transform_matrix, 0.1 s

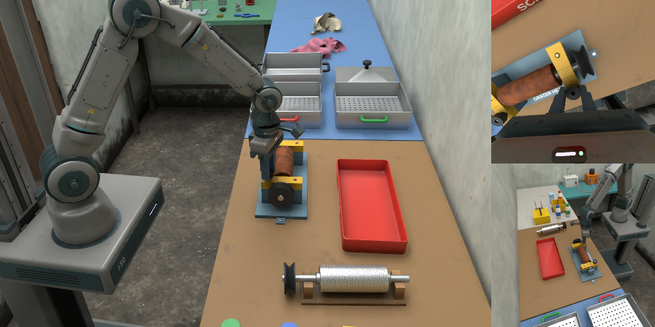R 467 247 959, 1 1 -100, -24 -97 -1, 28. Camera 646 -730 1647, -20 81 -55, 98 20 -5
matrix: 0.971 -0.238 0.007 0.467 -0.238 -0.971 0.008 0.247 0.005 -0.009 -1.000 0.959; gripper: 0.028

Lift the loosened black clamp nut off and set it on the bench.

matrix: 0.971 0.238 0.014 0.466 0.238 -0.971 0.004 0.246 0.014 -0.001 -1.000 0.958; gripper: 0.000
